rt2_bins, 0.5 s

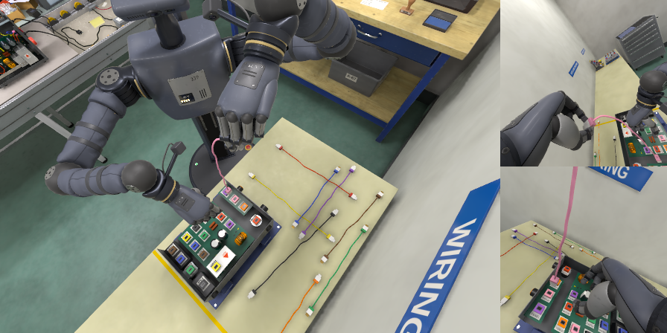R 533 -34 227, -14 24 -96, 84 53 1, 20, tips 15 22 125, 16 70 126, 6 44 74, -10 40 66, -22 39 59. L 544 77 522, 23 -21 -95, -71 63 -31, 5, tips 15 -32 124, 16 -58 125, 7 -45 62, -10 -43 56, -22 -42 50. Base. Camera 762 62 862, -44 6 -90, 30 95 -8

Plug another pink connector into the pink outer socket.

0 105 166 129 129 124 133 232 128 129 128 128 124 128 128 127 129 128 128 128 128 128 128 128 128 128 128 128 128 255 128 128 128 128 128 128 128 128 128 128 128 128 128 128 128 128 128 128
